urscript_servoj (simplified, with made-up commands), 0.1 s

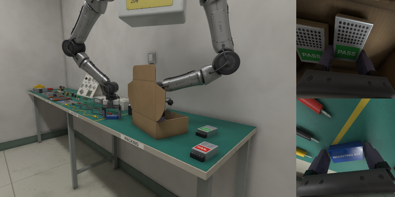R joints -17 49 -83 98 -15 -49 80, -61 -274 20, 0 0 -100, -26 96 0, 83. L joints 0 20 -90 93 -1 -74 45, 36 30 32, 0 0 -100, 72 70 0, 56. Torso joints 672. Base. Camera 838 205 292, -95 -26 -16, -27 96 0
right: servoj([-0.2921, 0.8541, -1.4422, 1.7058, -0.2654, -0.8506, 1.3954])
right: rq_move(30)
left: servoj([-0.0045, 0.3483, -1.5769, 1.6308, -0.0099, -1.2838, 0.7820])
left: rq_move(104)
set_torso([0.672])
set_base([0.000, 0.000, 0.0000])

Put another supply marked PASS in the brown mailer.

right: rq_move(74)
left: servoj([-0.0044, 0.3491, -1.5769, 1.6316, -0.0104, -1.2831, 0.7823])
left: rq_move(63)
set_base([0.000, 0.000, -0.0001])
